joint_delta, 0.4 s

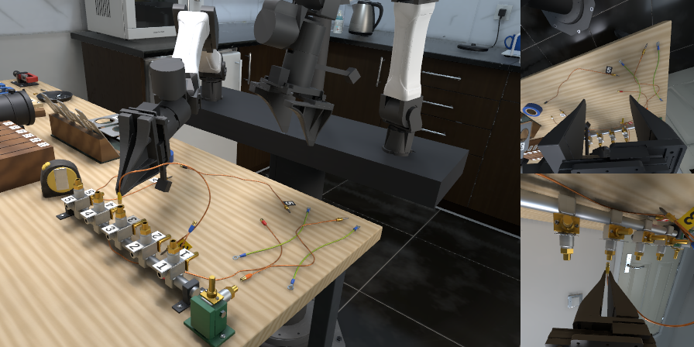R joints 36 63 61 -23 105 2, 669 83 108, 92 34 -18, -34 94 -1, 5. L joints 19 6 103 58 90 1, 354 199 149, 21 -7 -97, 31 95 0, 75. Camera 1013 584 419, -74 -52 -43, -60 80 6

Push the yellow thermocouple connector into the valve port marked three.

R499507494499495501495
